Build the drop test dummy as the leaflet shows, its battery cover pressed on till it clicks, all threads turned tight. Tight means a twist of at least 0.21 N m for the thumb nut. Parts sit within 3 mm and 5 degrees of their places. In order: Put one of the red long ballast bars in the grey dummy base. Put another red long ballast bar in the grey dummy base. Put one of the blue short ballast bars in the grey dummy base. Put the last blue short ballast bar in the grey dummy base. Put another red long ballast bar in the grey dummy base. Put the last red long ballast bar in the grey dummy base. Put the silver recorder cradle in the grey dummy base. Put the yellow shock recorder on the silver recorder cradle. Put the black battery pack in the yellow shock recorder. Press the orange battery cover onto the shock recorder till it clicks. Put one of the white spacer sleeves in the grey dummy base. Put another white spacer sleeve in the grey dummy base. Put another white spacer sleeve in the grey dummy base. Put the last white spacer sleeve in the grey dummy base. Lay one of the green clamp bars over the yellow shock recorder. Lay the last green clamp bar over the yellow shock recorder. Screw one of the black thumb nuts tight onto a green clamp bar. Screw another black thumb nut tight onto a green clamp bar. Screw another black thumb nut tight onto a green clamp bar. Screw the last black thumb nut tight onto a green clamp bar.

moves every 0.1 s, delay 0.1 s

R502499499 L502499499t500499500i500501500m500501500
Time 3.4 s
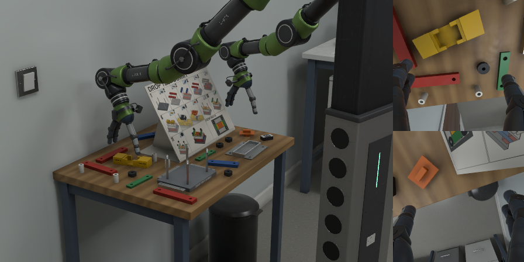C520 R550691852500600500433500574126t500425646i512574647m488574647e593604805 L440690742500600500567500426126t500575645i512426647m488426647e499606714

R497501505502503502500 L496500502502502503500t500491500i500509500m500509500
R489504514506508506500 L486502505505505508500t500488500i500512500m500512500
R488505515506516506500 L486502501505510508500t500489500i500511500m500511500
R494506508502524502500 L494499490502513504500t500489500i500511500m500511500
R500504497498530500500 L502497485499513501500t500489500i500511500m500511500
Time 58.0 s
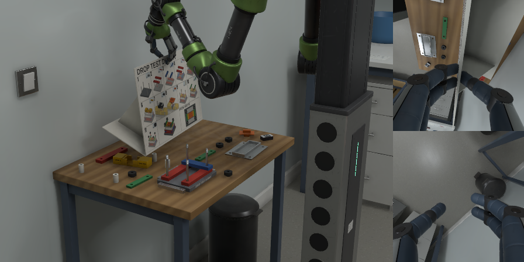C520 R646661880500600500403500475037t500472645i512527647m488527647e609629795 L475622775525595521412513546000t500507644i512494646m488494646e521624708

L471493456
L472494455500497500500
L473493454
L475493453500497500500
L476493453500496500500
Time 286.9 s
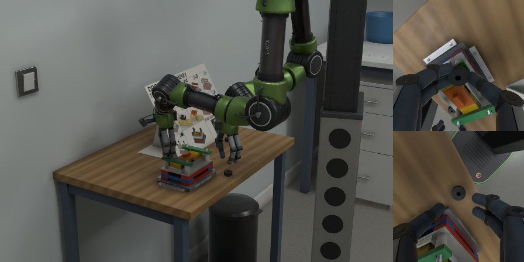C520 R529697730502600497553496415040t500471646i512528647m488528647e598626776 L478685714506600498468503595020t500520645i512484645m488482646e552630651

R502515500
R502522500501499501500
R502523500
R501522500
R501520500
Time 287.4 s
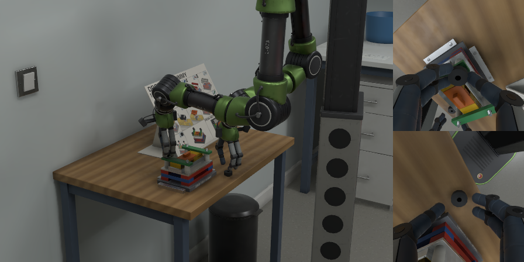C520 R529704730501600497554497416040t500471646i512528647m488528647e598626775 L478685714506600498468503595020t500520645i512484645m488482646e552630651

R501516500
R501512499t500505500i500496500m500495500
R501507499i500490500m500494500
R501504499t500506500i500490500m500494500
Rt500506500i500495500m500494500
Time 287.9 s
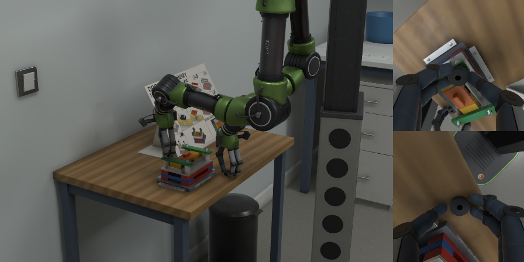C520 R530709730501600497554497416031t500475646i512523647m488524647e596627774 L478685714506600498468503595020t500520645i512484645m488482646e552630651

Rt500506500i500497500m500495500
Rt500508497i500495498m500494498
Rt500514494i500487496m500489496
Rt500517493i500484495m500487495
Rt500513495i500486495m500489496
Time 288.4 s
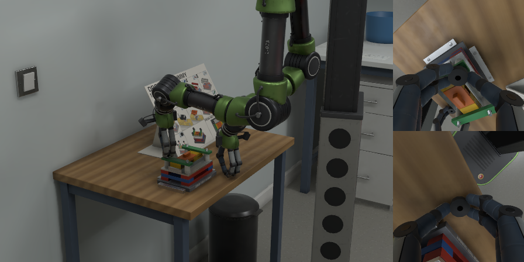C520 R530710730501600497554497416021t500481644i512519646m488518646e596627774 L478685714506600498468503595020t500520645i512484645m488482646e552630651

R500495500t500508498i500489497m500493498
R501486500
R503471497500495500500m500494498
R508454492500488500500i500491497
R512443487500480500500t500508497m500495498 L501501500
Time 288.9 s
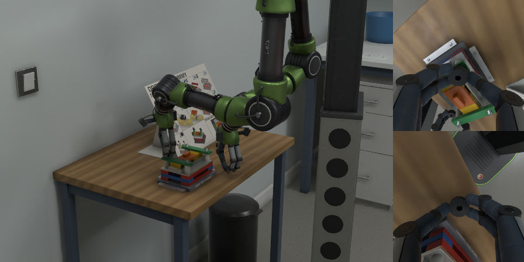C520 R530704729501600497556497417021t500480645i512518647m488518646e597627775 L478685714506600498468503595020t500520645i512484645m488482646e552630651

R515439485500474500500t500509497
R510445483500470499500t500510496i500490496m500494498
R499456482501467499500t500511496i500489496m500493498
R482470481501466499500
R462484482500466499500t500512496i500488496m500492498
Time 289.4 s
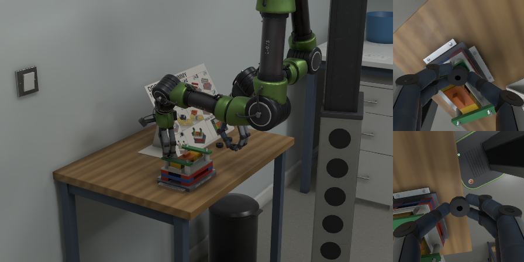C520 R533682723503600499583497445021t500480645i512518646m488518646e599625782 L478685714506600498468504595020t500520645i512484645m488482646e552630651

R453494490500466499500t500508498i500491497m500495499
R456500502500466499500t500509497i500490496m500494498
R468503513501469500500t500510497i500489497m500493498
R479505517500475501500t500511496i500489496
R488505516500482501500i500488496m500492498
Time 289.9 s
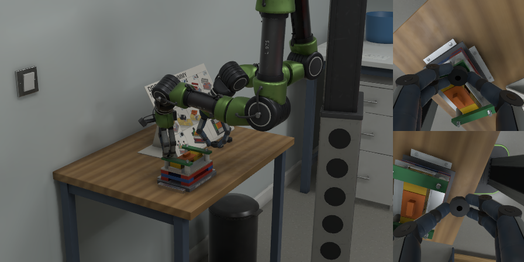C520 R517680722505600501599495489021t500480645i512518646m488518646e598627773 L478685714506600498468503595020t500520645i512484645m488482646e552630651

R494503510m500493498
Rt500507498i500491497m500496499
hold
hold
Rt500507498
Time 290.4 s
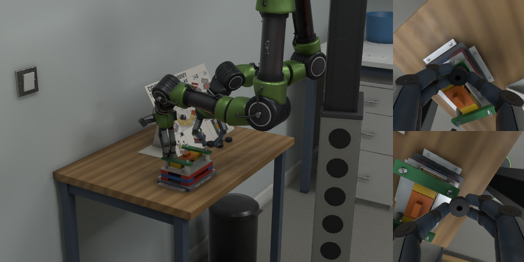C520 R514681725505600502600495501021t500480645i512518646m488518646e601626772 L478685714506600498468504595020t500520645i512484645m488482646e552630651

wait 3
R502500500i500492498m500497499
Rt500506498
hold
Ri500492497
hold
hold
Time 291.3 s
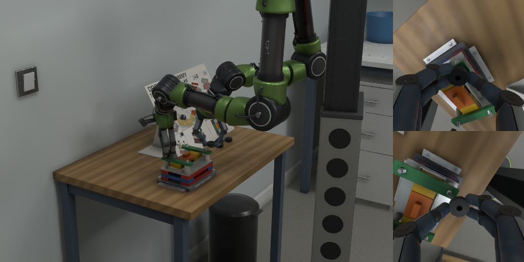C520 R515682725505600502600495501022t500480645i512518647m488518646e602626772 L478685714506600498468504595020t500520645i512484645m488482646e552630651

R493502506501500499500
R487505512
R487506511
R493506507
R498505502
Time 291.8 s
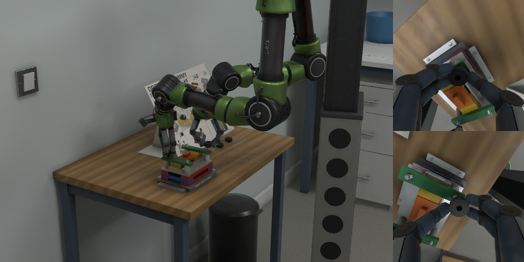C520 R512683728506600502600494500022t500480645i512518646m488518646e601627770 L478685714506600498468504595020t500520645i512484645m488482646e552630651

R500505500
R500505500
R501506500
hold
Rt500507498i500491497m500496499
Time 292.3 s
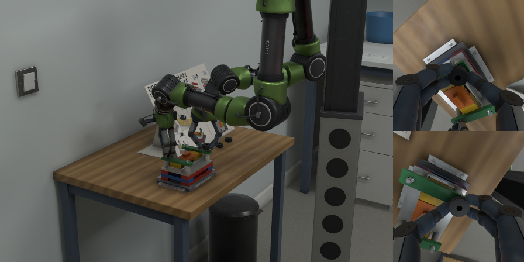C520 R511685729506600503600494501022t500480645i512518646m488518646e601627769 L478685714506600498468504595020t500520645i512484645m488482646e552630651

Rt500508498i500490497m500495499
Rt500510497i500489496m500494498
Rt500511497i500488496m500493498
Rt500511496m500492497
R500501500500507501500t500509497i500490497m500494498 L501501500500508501500t500490497i500506499m500509497
R500501501498520502500t500508498i500491497m500495499 L502500501499521504500t500491497i500505499m500508497
R501501502498538502500t500507498i500492497m500496499 L503500501499539505500t500492498i500505499
R501501502498556502500t500506499m500496499 L503501500500556504500t500493498m500507498
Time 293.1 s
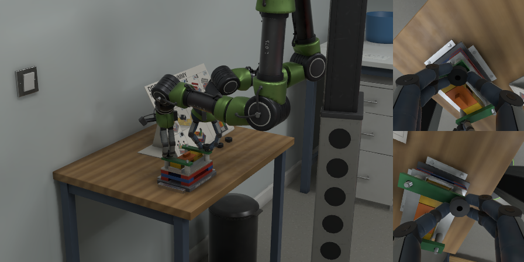C520 R511686729504600501599496489021t500480645i512518646m488518646e600627770 L478685714503600497480503598021t500520645i512483646m488482646e552630651

R501501502499568501500 L503501500500567502500t500494498i500505498
R501501501500574501500t500506498m500497499 L502501500500573500500i500504498
R501501501501571500500i500493498 L502501500500570499500m500506498
R501500501502561500500t500505498 L502500499500561499500m500507498
Rt500503499i500497499m500498499 L502500499501537498500t500497499i500502499m500504499
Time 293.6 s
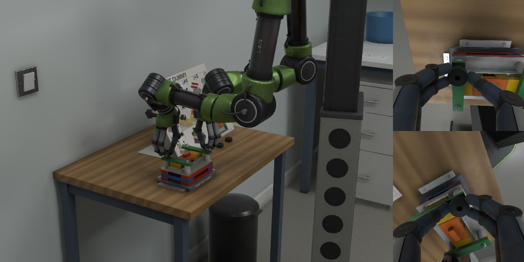C520 R511686729501600496550496413021t500480645i512518646m488518646e591629766 L478685714497600497567505574021t500520645i512482646m488481646e543629657

R501500500501505499500t500500501i500499500m500499500 L502500500500505499500t500501500i500501500m500501500
R500501500500473499500t500498500i500501500m500501500 L501500500500472499500t500502500i500499500m500499500
R500501500500448500500t500497500i500502500m500503500 L501500500499447500500t500503500i500497500m500497500
R501500500500434500500t500496500i500503500m500504500 L501500500500433500500t500504500i500496500m500496500
R501500500500427501500t500496500i500504500m500506500 L501499500500426500500i500496500
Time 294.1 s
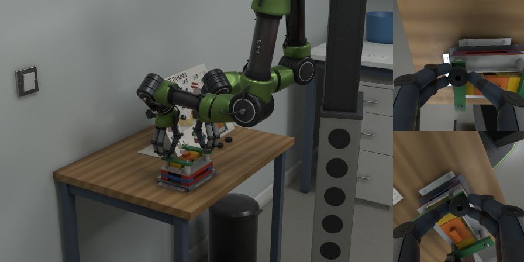C520 R511686729503600497562496422026t500477645i512521646m488520646e590629765 L478686714498600496556504583026t500523645i512480646m488479646e542629657

R501499499500430501500t500502500i500499500m500498500 L500499501501430500500t500497499i500502500m500503500
R500499499500440502500t500513497i500491498m500490498 L500499501501439501500t500484495i500511497m500513497
Rt500503500i500497500m500497500 L500499501501463501500t500497501i500503501m500504501
R499499500499495502500t500505498i500497499m500497499 L500499500501495501500t500499500i500501500m500501500
R500499500499527501500t500510496i500494498m500492497 L501499500501527501500t500489496i500510497m500507497
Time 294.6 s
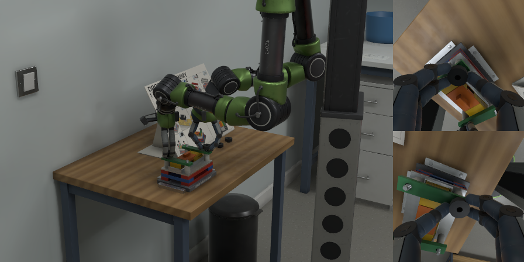C520 R511686729504600500600496491023t500480645i512519646m488519646e601627770 L478686715502600496478504597023t500520645i512480646m488482646e552630651

R501499501500552500500t500514495i500490497m500489496 L501500500501552501500t500479490i500518493m500515493
R501499501500567500500t500513495m500489496 L501500500501566500500t500482492i500515494m500512495
R501499501501574500500t500515495i500490497m500488496 L501499499501573500500t500483493i500515495m500512496
R501499500501570501500t500514495 L502498499501570500500t500484494i500514495
R501499500501560500500t500513495 L501498499501560499500
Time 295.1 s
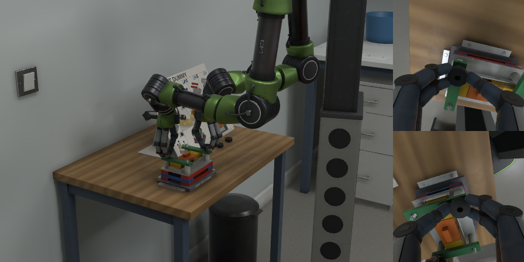C520 R511686729503600496565495424019t500482644i512518645m488518646e594628767 L479686714498600497552504585019t500519643i512482645m488484645e546630655

R501498500501536500500t500506498i500495499m500494499 L501498500t500492497i500507498m500506498
R500499500501505500500t500499500i500499500m500500501 L501499500500505499500t500500499i500501500m500500499
R500499499501473500500t500498500i500501500m500501500 L501499501499473500500t500501500i500499500m500499500
R500499499500447500500t500497500i500502500m500502500 L500499501499448500500t500502500i500497500m500497500
R500499499500433500500t500497500i500503499m500504499 L500499501500433500500t500502500i500497500m500497500
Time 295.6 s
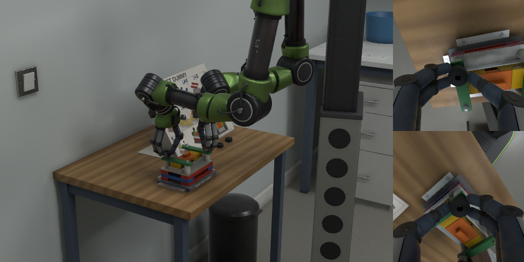C520 R511686729502600497546496411023t500480644i512520646m488519646e589629764 L478686714497600497570504571023t500521644i512481646m488482645e541629658

R501500499500426500500 L500499500500427500500t500502500
R500499499500430501500t500502500i500498500m500497500 L500499500501430500500t500498500i500503499m500501500
R500499499499439502500t500514496i500488498m500487497 L500499500501440501500t500485496i500512497m500511498
R499499499499463502500t500524490i500480494m500479493 L501499500501464501500t500475490i500521493m500520494
R500499499499495502500t500527487i500479492m500478491 L501499500501496501500t500474487i500522491m500520492
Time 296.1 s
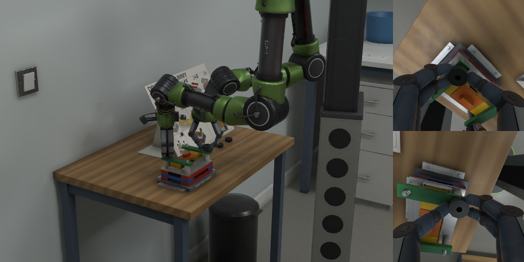C520 R511686729505600500599495485020t500481644i512517645m488519646e599627769 L478686714502600496483504598020t500519644i512482645m488483645e551630651

R500499500500527501500t500522489i500484494m500480492 L501499500501528501500t500477489i500520492m500518493
R501499500500552500500t500520491i500486495m500481493 L502500499500552500500t500483493i500515495m500514495
R501499500500567500500t500518493i500488496m500483494 L502499499500567500500t500488496i500511497m500510497
R501499500501574501500t500516494i500489496m500484495 L502499499501573500500t500487495i500512496
R501499500501570501500m500485495 L502499499501570500500t500485494i500513495m500511496
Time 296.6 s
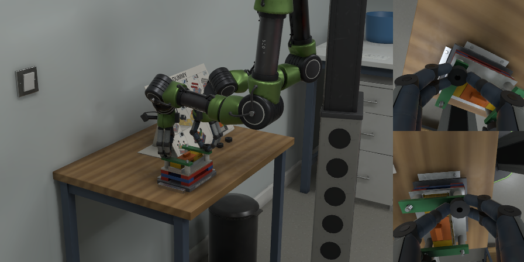C520 R511686729504600497580495440019t500482644i512516645m488518646e596628768 L478686714499600496533505594019t500519644i512482646m488484645e548630653

R501499500501561501500t500515495i500490497 L502499499501561499500t500484494i500514495m500512496
R501499500501537500500t500508498i500495499m500493498 Lt500492497i500507498m500506498
R500499500501505500500t500501500i500499500m500499500 L501499500500505499500t500501500i500500501m500500501
R500499499501473500500t500499500i500501500m500501500 L501500500500473499500t500502500i500499500m500498500
R499499499500448500500t500498500i500502500m500502500 L501500500500448500500t500502500i500497500m500497500
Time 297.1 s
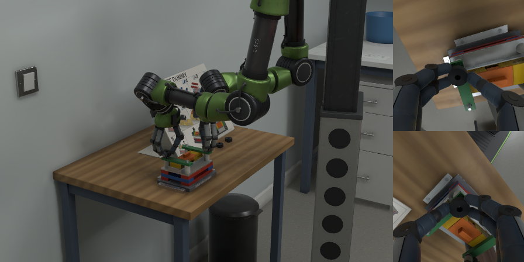C520 R511686729501600496535496406021t500480645i512518646m488520646e588629763 L478686714497600498578504562022t500520644i512481646m488483646e539629659

R500500499500433500500t500497499i500503499m500503499 L501500500500433500500t500503500i500496500m500497500
R500500499500427500500 L500499500500426500500t500502500i500497500
R500499499500430501500t500503500i500498500m500497500 L500499500501430500500t500497500i500504499m500503500
R500499499500440502500t500514496i500489497m500488497 L500499501501440501500t500485496i500514496m500512497
R500499500t500524491i500481494m500480494 L500499501501464501500t500475489i500522492m500520492
